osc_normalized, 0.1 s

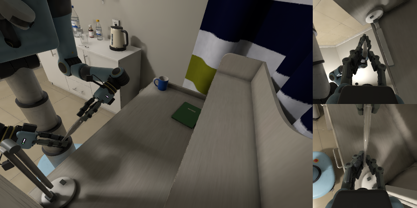R 307 -81 136, 55 61 -57, 83 -30 47, 0. L 318 15 202, -16 -86 -49, 86 -37 36, 19. Camera 719 -240 644, -28 72 -63, 89 44 12

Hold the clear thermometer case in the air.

[0.000, 0.000, 0.000, 0.000, 0.000, 0.000, 1.00, -0.002, 0.005, 0.002, 0.000, 0.000, 0.000, 0.64]
